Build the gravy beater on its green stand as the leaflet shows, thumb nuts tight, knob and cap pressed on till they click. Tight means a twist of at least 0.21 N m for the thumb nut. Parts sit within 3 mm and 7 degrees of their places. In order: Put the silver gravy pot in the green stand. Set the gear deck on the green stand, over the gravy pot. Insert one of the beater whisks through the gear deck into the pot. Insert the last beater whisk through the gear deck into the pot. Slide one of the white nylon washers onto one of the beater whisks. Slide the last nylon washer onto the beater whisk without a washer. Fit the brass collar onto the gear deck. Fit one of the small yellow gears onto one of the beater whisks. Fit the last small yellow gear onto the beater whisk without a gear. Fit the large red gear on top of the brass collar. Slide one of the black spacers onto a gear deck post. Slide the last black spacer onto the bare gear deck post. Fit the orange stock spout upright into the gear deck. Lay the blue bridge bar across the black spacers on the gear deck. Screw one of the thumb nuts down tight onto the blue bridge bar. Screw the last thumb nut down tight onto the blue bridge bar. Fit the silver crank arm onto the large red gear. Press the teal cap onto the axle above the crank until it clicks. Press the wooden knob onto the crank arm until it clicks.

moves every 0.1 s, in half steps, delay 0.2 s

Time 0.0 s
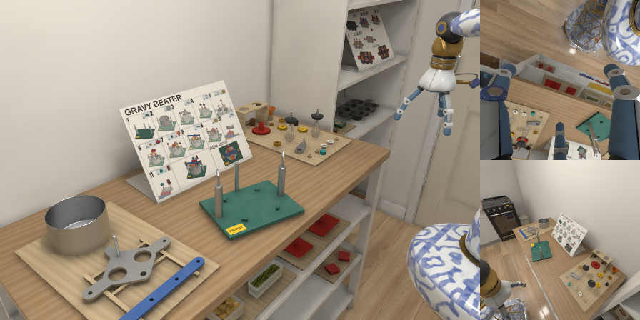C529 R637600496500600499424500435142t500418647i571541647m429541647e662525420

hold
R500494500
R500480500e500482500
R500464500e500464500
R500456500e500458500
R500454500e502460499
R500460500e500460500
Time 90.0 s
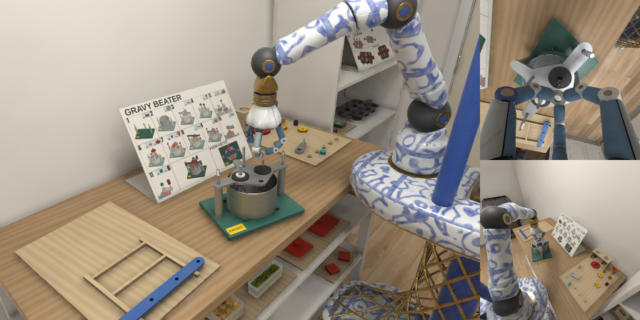C529 R517618475500600500564500424018t500481632i513507632m485508631e593524483

hold
hold
hold
R501502502504500503500
R502504504506500506500t500509493i494495496
R505508504509500509500
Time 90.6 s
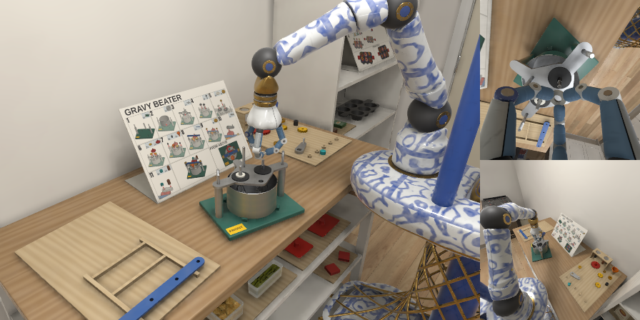C529 R518618475499600500564501423018t500481632i513507632m485508631e593524484

R506510506512500510500
R506512506509500509500
R505514504506500508500
R501516502
R500518500
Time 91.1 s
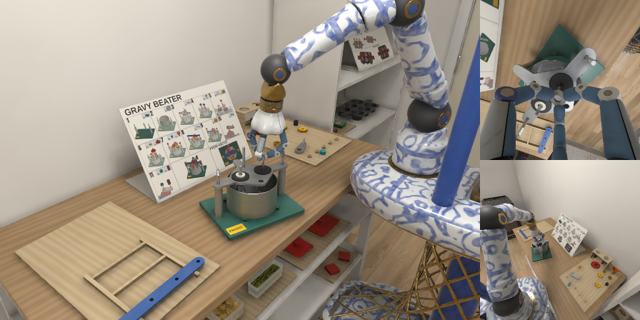C529 R519621477492599509564512424018t500481632i513506631m485508631e596523482

R500520500
R500520500
R500516500
R500514500
R500512500
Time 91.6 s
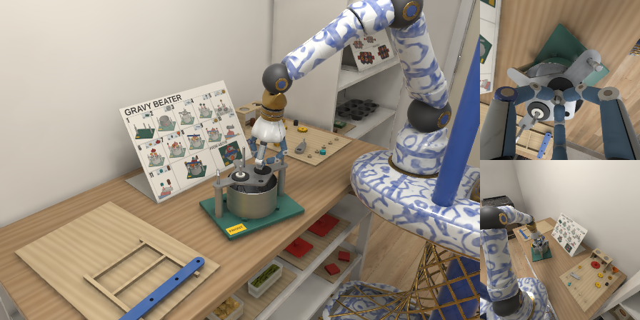C529 R519626477491599510564513424018t500481632i513506631m485508631e595523481

R501508502
R501504502
hold
hold
R500508500
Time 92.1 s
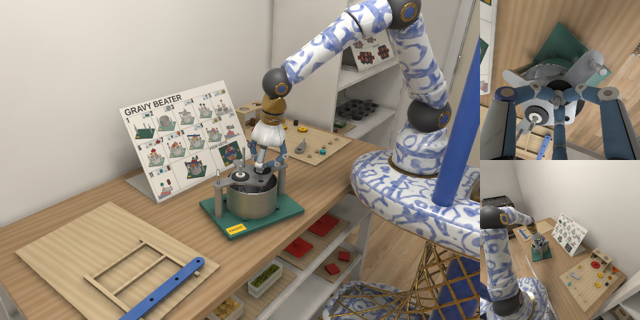C529 R519629477491599510564513424018t500481632i513506631m485508631e594524481

R500514500
R500510500
Rt500509492i495495497m506495497
hold
hold
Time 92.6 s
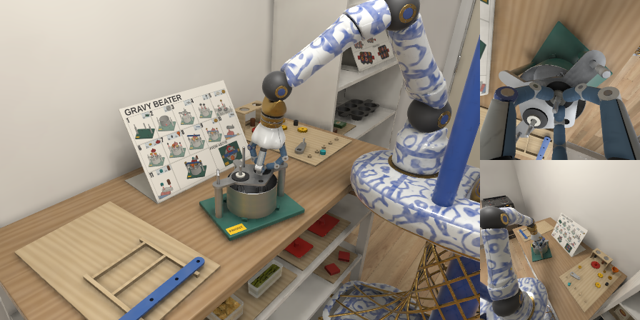C529 R519630477490599509564513424017t500481632i513506631m485507631e593525480

R500502500t500505496i498498499m503498499
R500504500t500500501i499500500m501500500
Rt500499500i501501500m499501500
R500498500t500498500i501501500m498501500
R500482500t500498500i502502500m498501500
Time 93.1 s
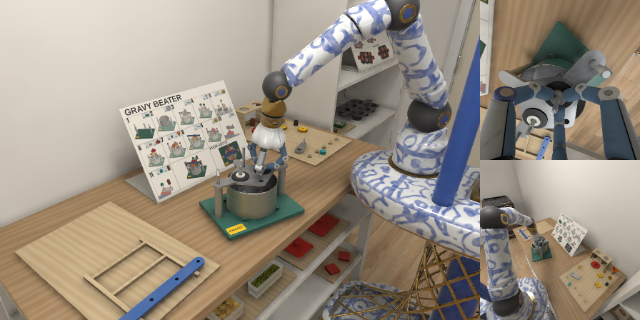C529 R519630477490599509564513424018t500480633i513506631m485507631e593525480

R500464500t500497500i502502500m498502500e517490498
R501458502t500497500i506504501m497503501
R500466500m497503501
R500480500i504503501
Ri502502501
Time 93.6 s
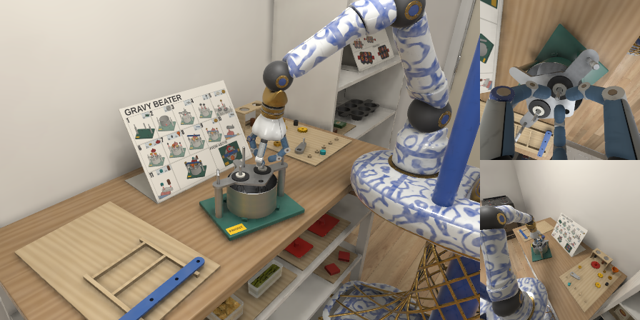C529 R519623477490599509564513424027t500476632i518509631m481510632e596523481

hold
hold
R501476502t500498500i503502500m497502500
R503450505500502500500t500493500i507504500m492505500
R513436525498510501500t500490505i512507507m488507507
R526438549498520501500t500486512i513507513m486508514
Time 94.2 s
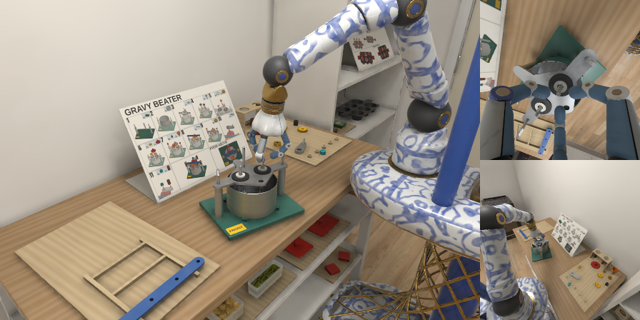C529 R519620477491599510564513424033t500475632i521512632m479512632e597522481

R539462572496530502500t500482513i516509512m488507511
R547492584496538500500t500481508i515509507m485509507
R550512589496540500500t500483503i515509503m485509503
R549524592496540500500t500484500i515509501m483510501
R543530593496538500500t500486500i513507500m487507500
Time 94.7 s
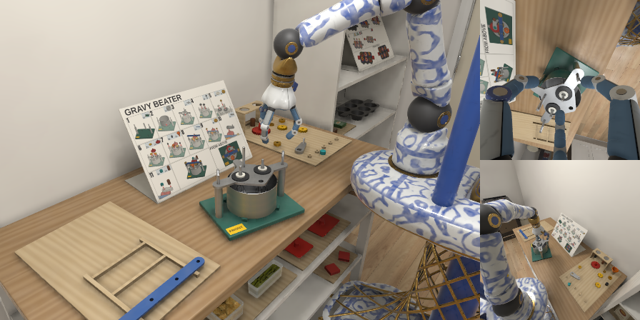C529 R527608492491599509545512412079t500452646i542524646m460523645e608516489

R538532593496538500500
R532532594496540500500m496502500
R527532594496540500500e482506509
R525534598497540499500
R521532600497538499500
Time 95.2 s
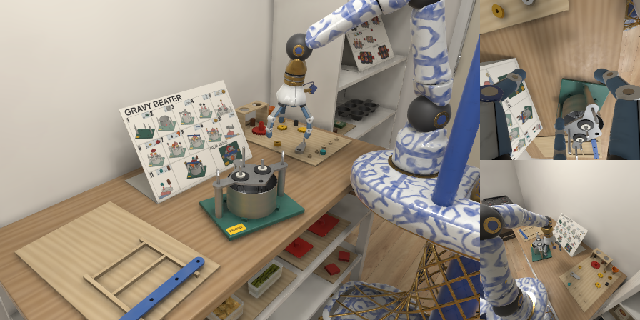C529 R539616517493600506509507401118t500433647i558533647m442533647e612514496

R517532600497538499500
R515532601497540499500
R512532600498540501500
R510532599498538501500
R511532601497538499500
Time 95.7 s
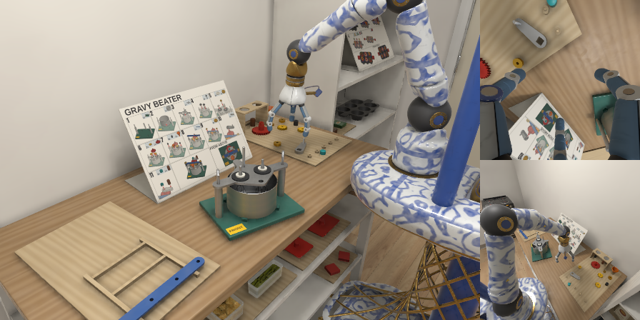C529 R545626545496600504471503404119t500432647i559534647m441534647e602518501

R508534600497540499500
R505532599498540501500e448544548
R506532601498538501500e450548551
R504532602500538500500
R503534600500538500500
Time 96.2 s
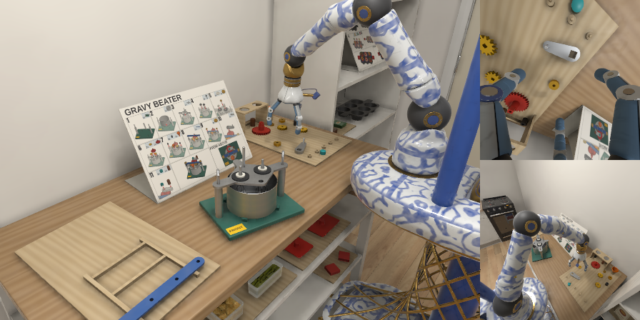C529 R547635572498600502437500422119t500432647i559534647m441534647e587528514

R505534599498538501500
R505534599498538501500
R505536595500538500500
R503534582500532500500
R502528560500524500500
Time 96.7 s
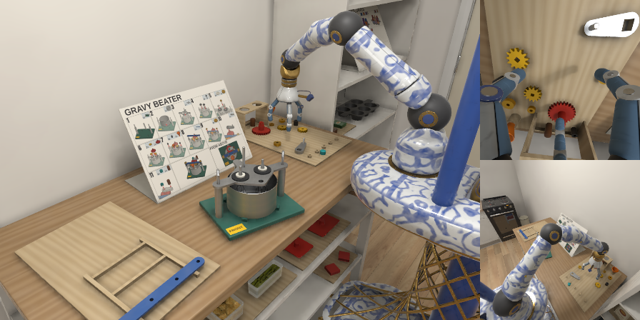C529 R549644601499600500413499450120t500432647i559534647m441534647e578545533

R500520534503514501500
R499512514503506501500
hold
R499502503
R500500500
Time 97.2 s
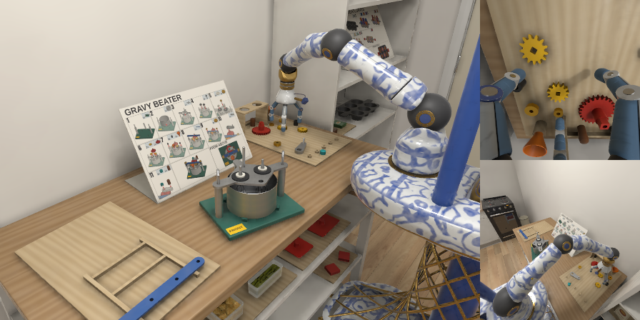C529 R550651615500600500405500468119t500432647i559534647m441534647e576558544

hold
hold
hold
R499508503
R500516504
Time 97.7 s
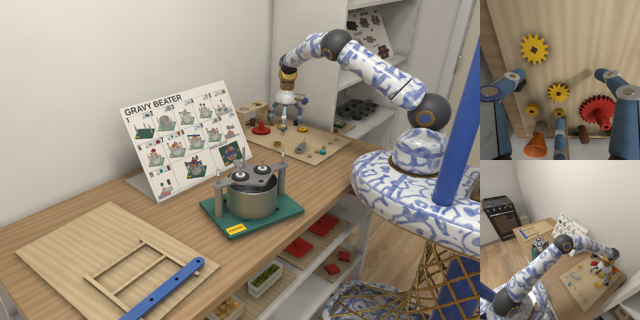C529 R550652615500600500405500468119t500432647i559534647m441534647e576558544

R500514504
R500506500
R500506500e495506496
R500508500
hold
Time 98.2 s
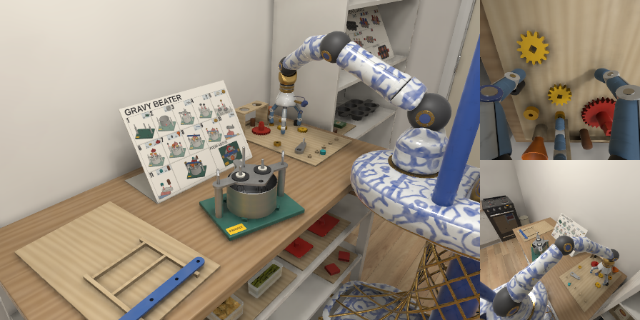C529 R550655616500600500405500468120t500432647i559534647m441534647e576559545

hold
hold
R504504500
R512504501
R519502501
R526502502
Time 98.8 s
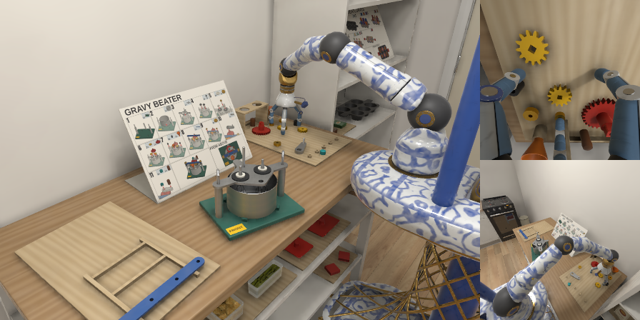C529 R550655616499600501405500468120t500432647i559534647m441535646e576560545

R533502503m503497501
R538502503
R540502503m503496501
R539498502m501499500
R540498499
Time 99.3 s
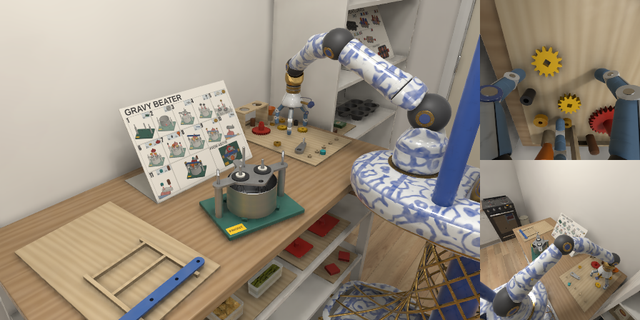C529 R557656616499600500405500468120t500432647i559534647m441534647e578557545

R537500496m499501500
R526498498
R518496500
R509488500
R503482501
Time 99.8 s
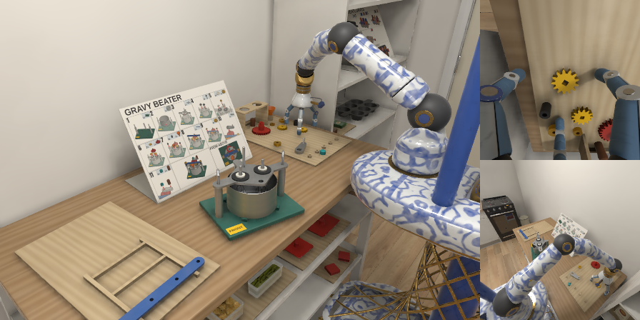C529 R567655616500600500405500468119t500432647i559534647m441534647e581552546

R500476500
R500474500e500492491
R500482500e496496493
R500492500
R500498500
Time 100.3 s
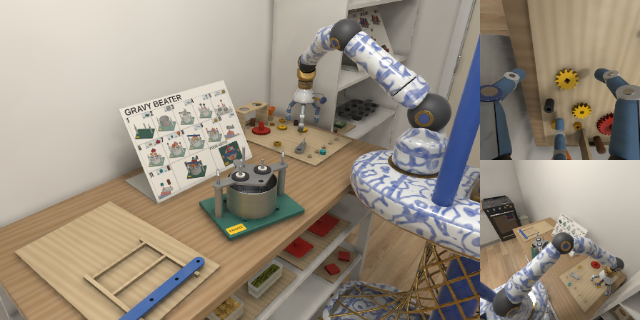C529 R568650616500600500405500468120t500432647i559534647m441534647e582550544

hold
hold
R477500499497510499500t500505500i496498500m504498500
R450502500496520497500t500511500i491495500m509495500
R423506500495528496500t500511500i490495500m510495500
R411506502494532497500i491495500m509495500
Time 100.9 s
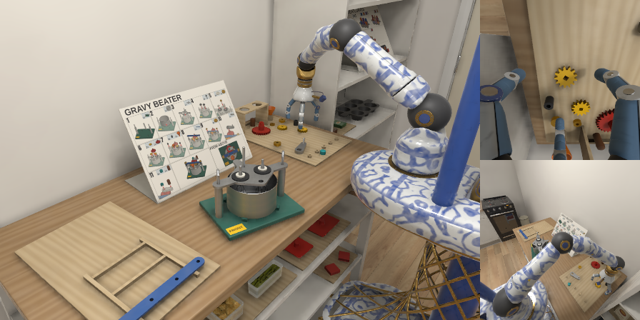C529 R566649616500600499404500471118t500433647i558533647m442533647e581551544

R421506501494528497500t500504500i496498500m504498500
R441506500496522497500t500503500i497498500m503498500
R468504499500512500500t500497500i495497500m505497500
R489500501t500497500i499499500m501499500
R500498500t500499500i499500500
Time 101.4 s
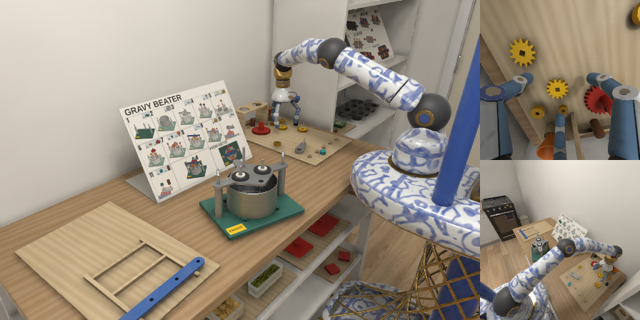C529 R546651616504600494400504496093t500445647i547527647m452528647e575566548

Rt500507499i494496499m507496499
Rt500503500i501501500m500500499
Rt500503500i499499500m502499500
Rt500499500i504502500m496502500
hold
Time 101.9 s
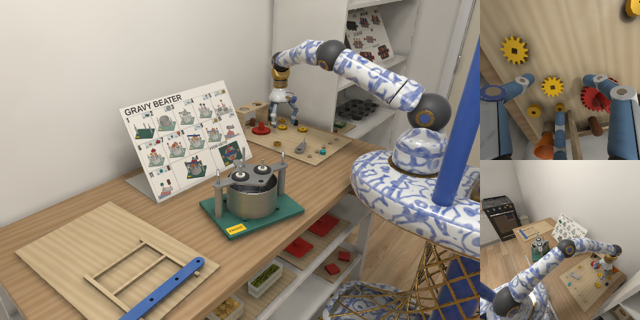C529 R544651616504600494400504498085t500447647i543525647m457525646e574566548

R500500500
R499508503
R499516503
R499514503
R501508502
R500506500
R500508500
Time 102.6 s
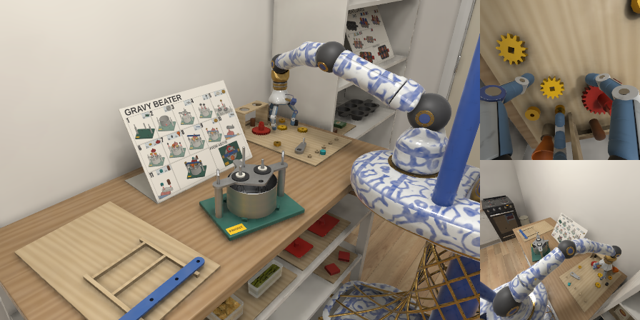C529 R544653616504600494400504498090t500446647i546526646m454526646e574568548

hold
R502506499
Rm499501501
hold
hold
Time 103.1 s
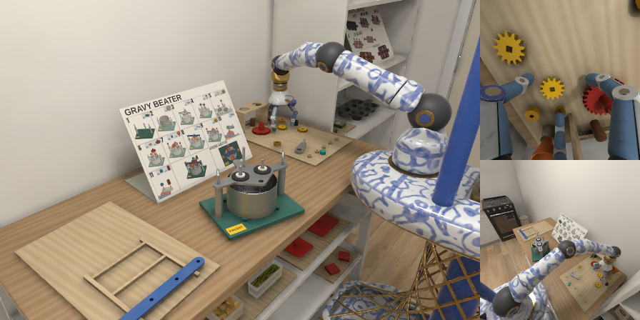C529 R544654617503600495400503498090t500446647i546526646m455526646e574568548

R505506497m499501501
R511506499
R520506499
R529508498496502497500m499499501
R536506499
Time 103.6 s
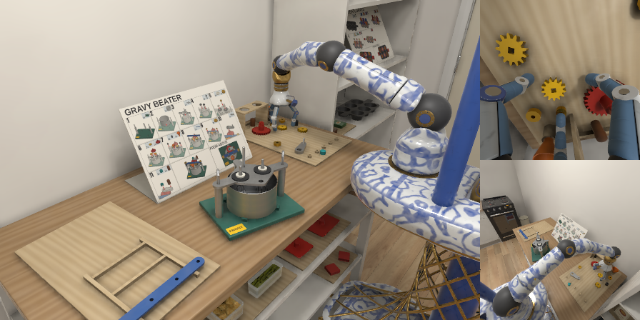C529 R545654617503600496400502497091t500447647i546526646m454529646e574567548

R542508502m501495502e504494500
R544508502m501494502
R543508500m502493502
R540508499m503491501
R534506496m504490501
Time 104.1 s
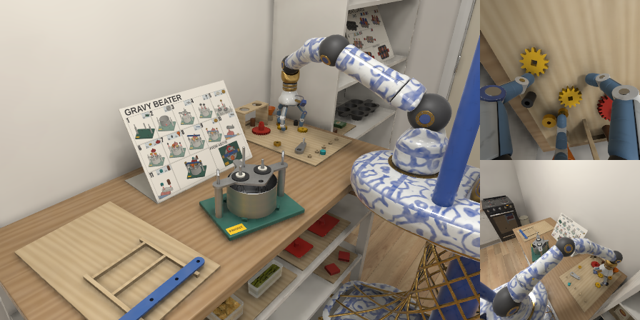C529 R555654617502600496400502498094t500447647i546526646m452532647e576562547

R520498496m504490500
R508490498
R502476499m501501499
R502472499m499504499
R500480500m499504500
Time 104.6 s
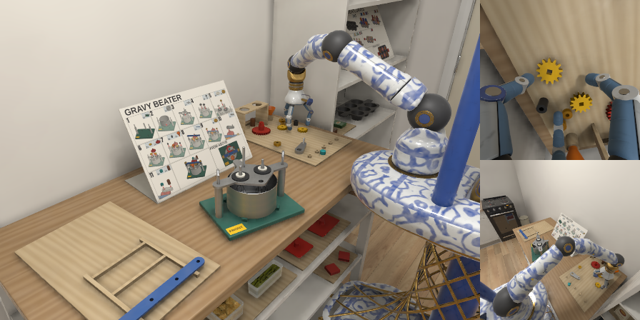C529 R560652616503600495400503498088t500447647i546526646m455522647e578559547

R500490500t500501500
hold
Rm500501500
hold
hold
R499492503501488502500
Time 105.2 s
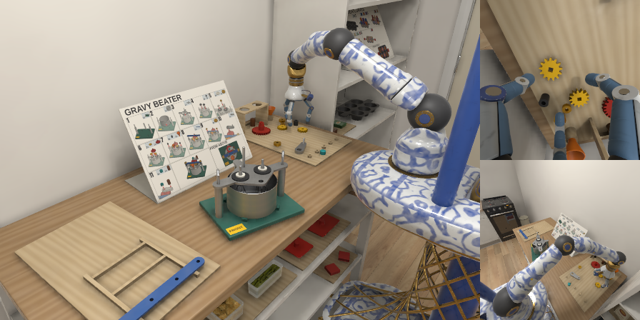C529 R561649616504600494400504498090t500447647i546526646m454526647e578557546

R499486507504476503500
R498496510506462506500
R497512511506454506500e505496502
R497520511506466503500
R498520505504482503500
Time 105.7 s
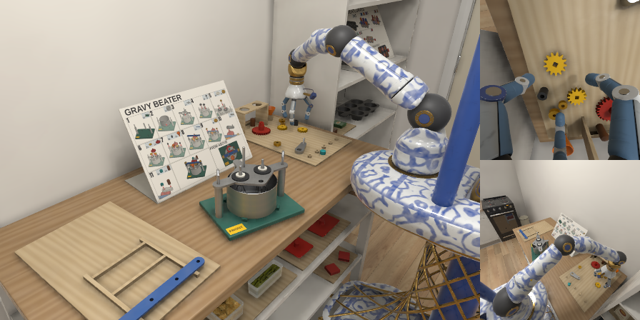C529 R560648618501600497403501476090t500447647i546526646m454527647e580555546

R500514500501492502500
R501506502
hold
hold
hold
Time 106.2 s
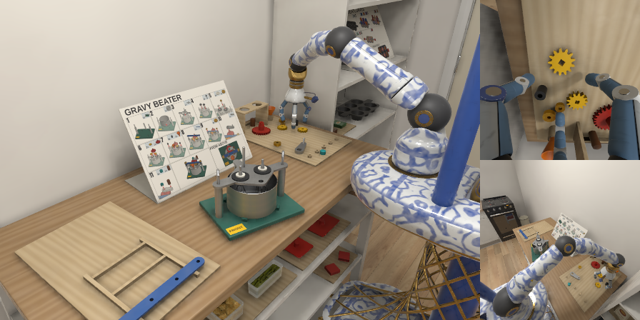C529 R560652619500600500407500464090t500447647i546526646m454527647e580556547

R500508500502498499500
R500518500
R500516500500500500500
R500508500
R500506500
R500508500
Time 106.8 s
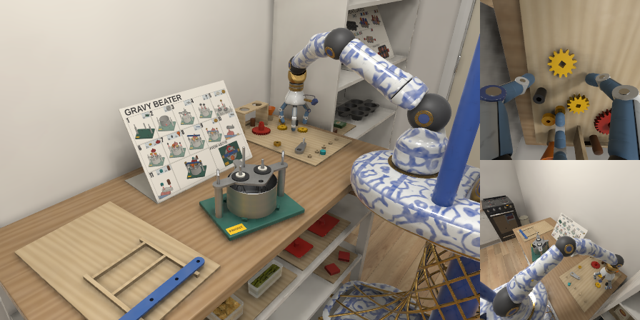C529 R560654619500600500407500463090t500447647i546526646m454527647e580557548

R500510500
hold
hold
R504508500m499500501
R509506500
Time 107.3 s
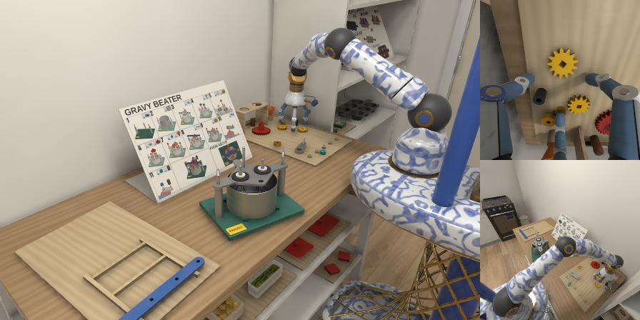C529 R560655619499600501407500463089t500447647i546526646m455527646e580557548

R514506501
R517506502
R519504501m500496501
R515502499
R509494500m502495501
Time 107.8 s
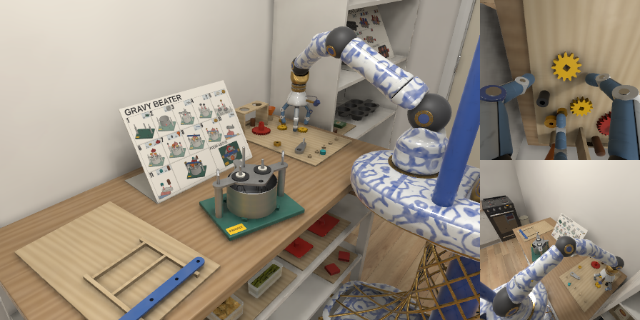C529 R562655620499600501407499463092t500447647i546526646m453530646e581556548

R504484500
R502478499m502499500
R499476498m501501499
R500482500
R500490500
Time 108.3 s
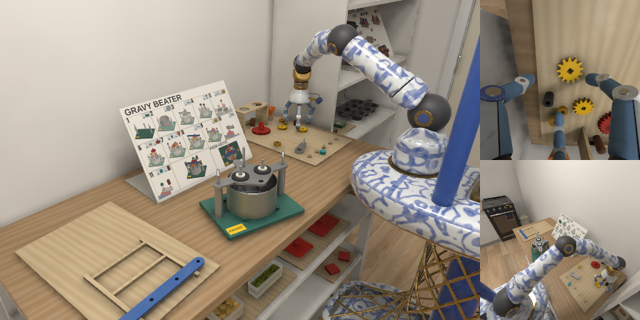C529 R564652620500600500407500463089t500447647i546526646m454525647e582554548

hold
hold
hold
Rt500505500i495497500m505497500
Rt500511497i490494497m510494497
Rt500512495i489494495m511494495
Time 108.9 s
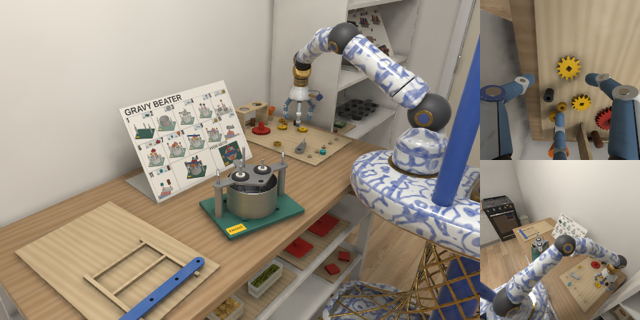C529 R564650620500600500407500463089t500447647i546526646m454526646e582553547

Rt500511491i490494491m510494491
Rt500511489i489494489m511494489
Rt500512492i490494492m510494492
Ri492495496m508496496
Rt500504498i498499498m502499498
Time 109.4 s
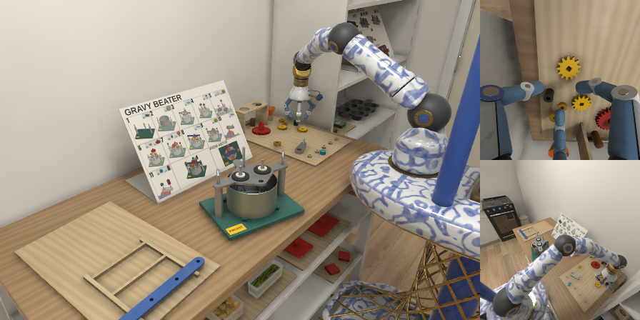C529 R564650620500600500407500463050t500467635i528516635m472516635e582553547

Rt500502499i497499499m503499499
Rt500501500m501499499
Rt500495503i495497498m505497498
Rt500501500i499499500m501499500
Rm500500501
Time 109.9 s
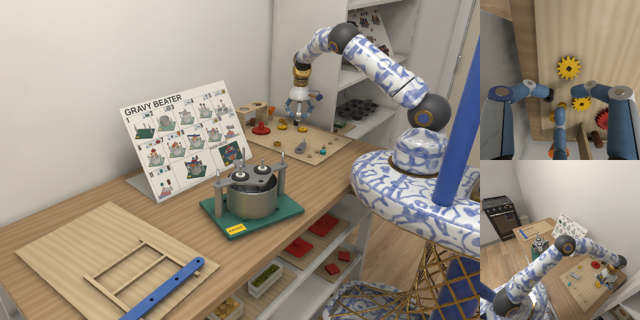C529 R564650620500600500407500463037t500473633i522513632m477513632e582553547

hold
hold
R492488506500488500500
R482480512500474500500
R467484520500454500500e500520516
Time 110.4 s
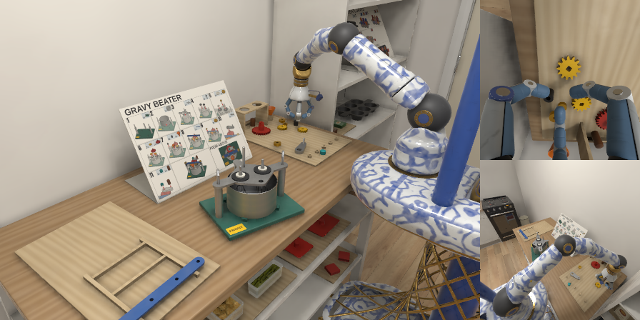C529 R564649620500600500408500462034t500474633i521512632m478512633e582553547

R456490528500436500500e500534525
R455504531500436500500e501544531
R462516527501444502500
R474524516501464502500
R489524506501486502500
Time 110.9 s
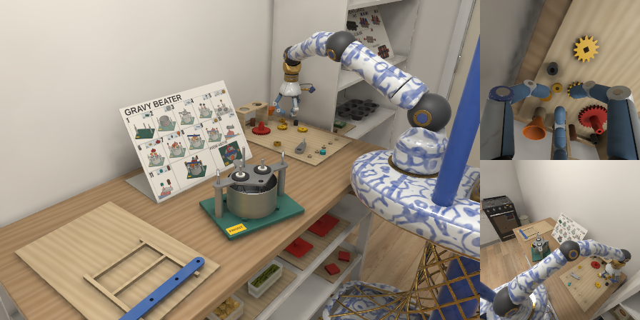C529 R554647626501600500437500422034t500474633i521512632m478512633e582560553

R498514501501496502500
R501506502
R500502500500500500500
hold
hold
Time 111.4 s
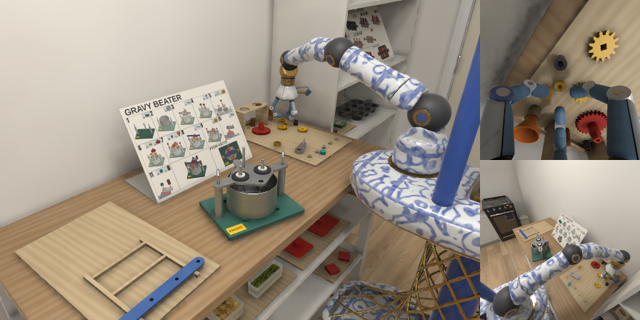C529 R552652628500600500447500415034t500474633i521512632m478512633e582566556

hold
R503518501
R503536501
R500542500
R500534500
R500520500
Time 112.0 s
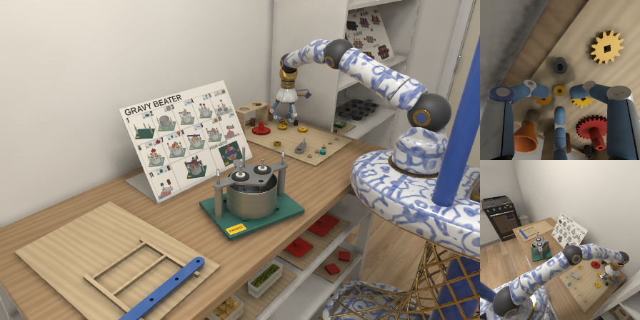C529 R552656628500600500447500415034t500474633i522512632m478512633e582568556

hold
hold
Rt500503500i498499500m502499500
Rt500505500i496498500m504498500
hold
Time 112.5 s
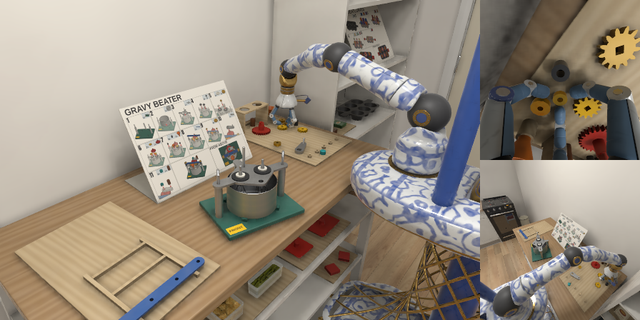C529 R552660628500600500447500415034t500474633i521512632m479512633e582570557

Rt500504500i496498500m504497500
Rt500503500i496498500m504497500
Rt500503500i496498500m504498500
Rt500504500i496498500m505498500
Rt500504500i496497500m505498500
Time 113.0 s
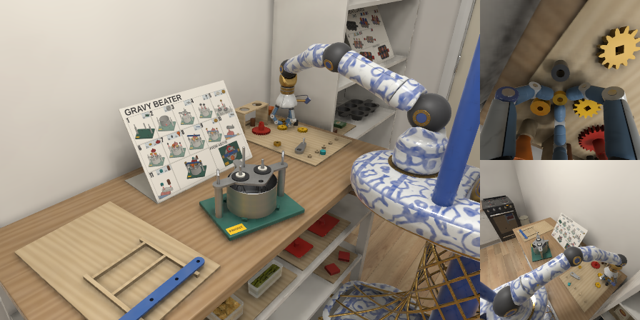C529 R552660628500600500447500415021t500481633i516509632m484509633e582570557

Rt500500499i498499499m502499499
Rt500503497i494497496m506497496
Rt500506495i490495492m509495492
Rt500507495i489494492m510494492
Ri490494493
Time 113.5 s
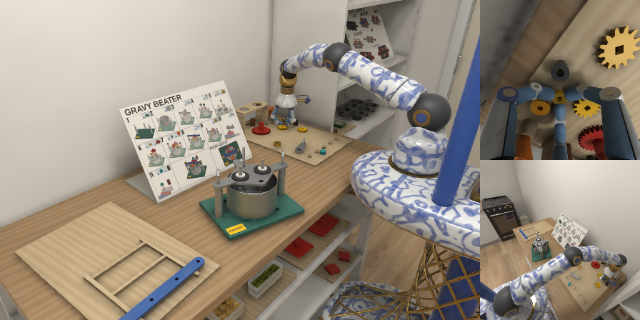C529 R552660628500600500447500415017t500483632i514508632m486508633e582570557

hold
hold
R502480499m509495494
R500460496
R497456472
R491460446
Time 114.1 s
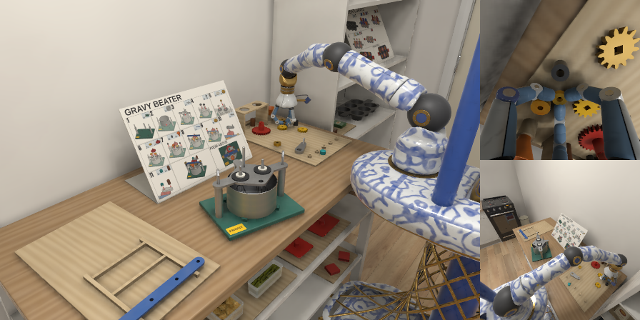C529 R552659628500600500447500415016t500483632i514508632m487507632e582569557

R485462422e483432434
R484466406
R484468402499498498500
R483468400
R482470398
